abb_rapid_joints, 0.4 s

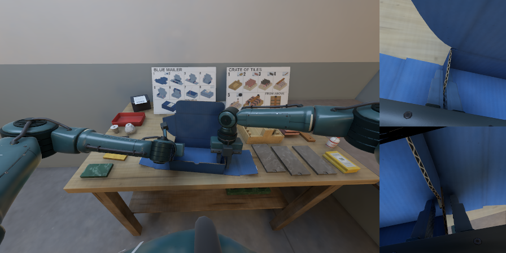R joints 96 24 -110 89 106 -79 60, 445 -94 17, -20 -2 -98, 2 -100 2, 26. L joints 82 38 -104 118 28 -75 95, 511 118 27, 72 0 -69, 0 -100 0, 2. Torso joints 332. Base. Head 6 37. Camera 115 8 454, 79 8 -60, 10 -99 0
T_ROB_R: MoveAbsJ [95.6,23.6,-109.9,88.7,105.7,-79.3,60.1], vmax, fine, tool0;
T_ROB_R: g_MoveTo 25.7;
T_ROB_L: MoveAbsJ [81.8,37.8,-103.8,117.6,27.5,-75.2,94.5], vmax, fine, tool0;
T_ROB_L: g_MoveTo 2.1;
Set_torso [331.7];
Set_base [0.0,0.0,0.0];
Set_head [5.7,37.1];

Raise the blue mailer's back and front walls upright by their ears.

T_ROB_R: MoveAbsJ [97.4,24.5,-109.3,91.2,104.7,-79.2,62.0], vmax, fine, tool0;
T_ROB_R: g_MoveTo 26.2;
T_ROB_L: MoveAbsJ [81.5,37.7,-104.1,117.5,27.8,-75.1,94.5], vmax, fine, tool0;
T_ROB_L: g_MoveTo 0.2;
Set_base [0.0,-0.1,0.0];
